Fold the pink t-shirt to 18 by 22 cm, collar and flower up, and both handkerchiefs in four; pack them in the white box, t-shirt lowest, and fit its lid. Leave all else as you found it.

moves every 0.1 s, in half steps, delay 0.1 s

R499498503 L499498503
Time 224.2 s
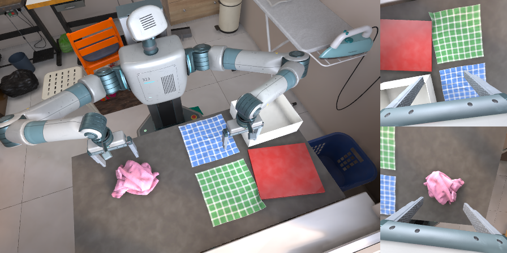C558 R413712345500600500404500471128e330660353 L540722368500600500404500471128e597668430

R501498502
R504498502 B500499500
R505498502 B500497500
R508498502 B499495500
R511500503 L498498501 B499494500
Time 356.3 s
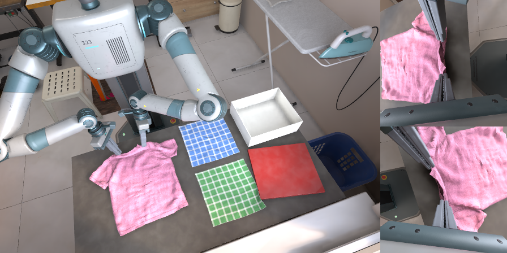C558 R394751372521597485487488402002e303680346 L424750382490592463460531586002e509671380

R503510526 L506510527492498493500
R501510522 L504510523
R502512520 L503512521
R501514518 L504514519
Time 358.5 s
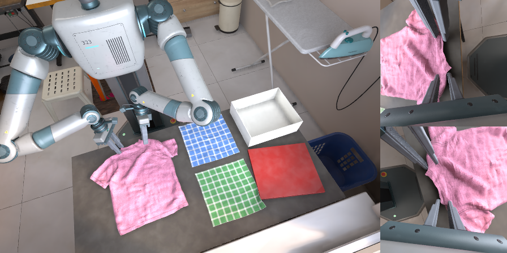C558 R393754378519597485489487402025e306684347 L424754389494592460460534585025e505678381

R498458492515508519500 L506456494523502503500
R495458491515508519500 L505456488523502503500
R492460491514508517500 L504458482521500504500e529428486
R489464485511512512500 L503458469515488506500
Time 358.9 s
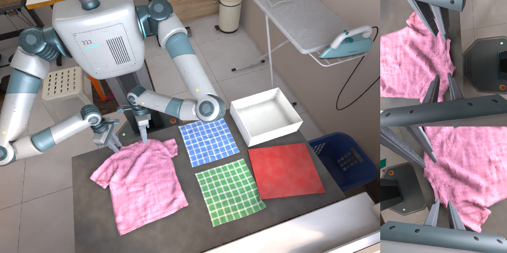C558 R392748376509599492486494401025e311679342 L425747388492596472460523589025e509670379

R486470480507518508500 L505462456507478508500
R482474476505522504500 L507464443503470510500
R481476474501524502500 L507466436501468511500
R480478472501524502500 L508468429501466511500
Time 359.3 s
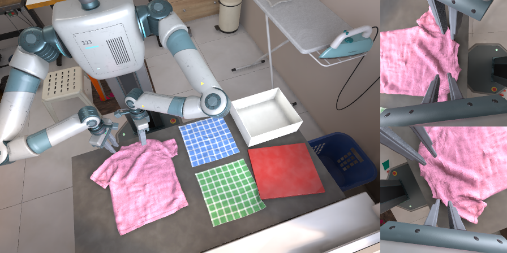C558 R390742373503600497477498403025e311674340 L425740380490597477450515585025e513661379

R479478471501522502500 L507468427500466509500
R476478470503522501500 L508468424500466509500
R476478470503524501500 L508468424500466509500e512474500
R476478470501524502500 L508470424501466511500
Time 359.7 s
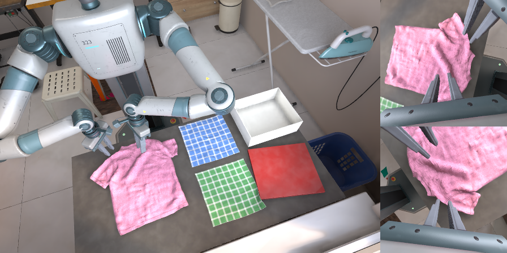C558 R386738367502600499461499408025e303669340 L427734365489596476431510571025e518656380

R476480470501522502500 L508470424501466511500
R478480469501522502500 L506470425501466511500
R476480470501522502500 L506470425500466509500
R477482472501524502500 L502474426500466509500
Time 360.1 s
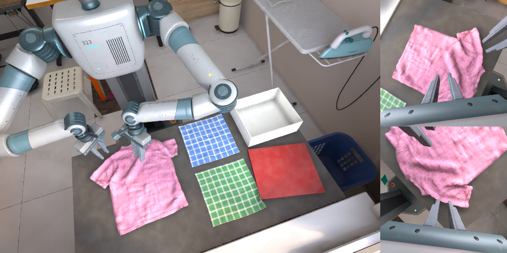C558 R382735362501600499450500413025e299666341 L428729353488596475418505557025e519654380

R477484472501524502500 L498480423500466509500
R478490473501524502500 L491488420498466505500
R481492474501522502503 L485496417497464502500e457502474
R480496477500522500500 L478502413496464500500e446506469
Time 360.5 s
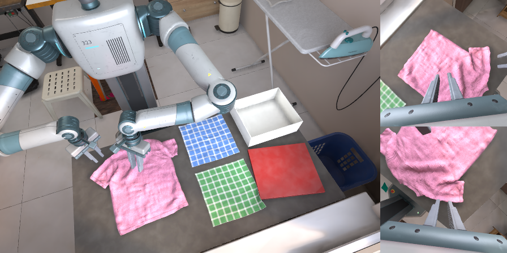C558 R377732355500600500436500423025e293663343 L427726337490596473407500536025e514653377

R481498479500522500503 L476506413496464500500e438510468
R481502479500524500500 L473510412496464500500e431514468
R484502479500524500500 L470512411496464500503e424512467
R484502479500524500500 L470514411496464500500
